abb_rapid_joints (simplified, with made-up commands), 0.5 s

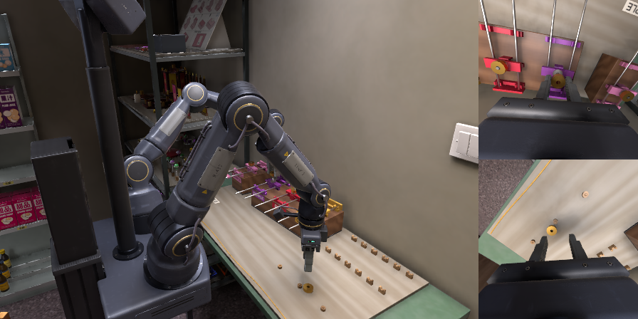R joints -4 24 -22 113 -17 41 34, 399 -306 901, -1 0 -100, 60 80 0, 43. L joints -2 50 17 66 -34 73 36, 590 135 962, 0 0 -100, -17 99 0, 28. Torso joints 518. Base. Camera -138 -882 1522, 45 81 -37, 87 -50 -2
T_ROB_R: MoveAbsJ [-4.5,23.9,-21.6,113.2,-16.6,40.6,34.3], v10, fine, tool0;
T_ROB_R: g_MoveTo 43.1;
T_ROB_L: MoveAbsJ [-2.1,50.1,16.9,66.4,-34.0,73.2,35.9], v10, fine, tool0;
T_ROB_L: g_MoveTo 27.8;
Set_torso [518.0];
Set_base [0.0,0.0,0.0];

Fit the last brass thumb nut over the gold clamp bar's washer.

T_ROB_R: MoveAbsJ [0.9,26.2,-20.8,114.9,-17.1,35.3,25.7], v80, fine, tool0;
T_ROB_L: MoveAbsJ [-2.1,50.1,16.9,66.3,-34.0,73.3,35.9], v10, fine, tool0;
T_ROB_L: g_MoveTo 1.3;
Set_base [0.1,0.0,0.0];
